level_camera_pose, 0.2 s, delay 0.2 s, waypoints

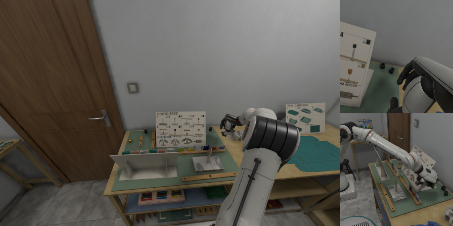R 412 613 690, -28 96 5, 23 2 97, 24, tips 23 34 155, 24 97 156, 9 62 105, -14 57 94, -30 55 85. Base. Camera 775, 0 53 85, 100 0 0
R603653422472596505523502597024t500500500i500500500m500500500r500500500l500500500 B500500500

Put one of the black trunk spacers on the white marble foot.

R608662441467594510532501595023t501501500i500498500m501500500r500500499 B501500500
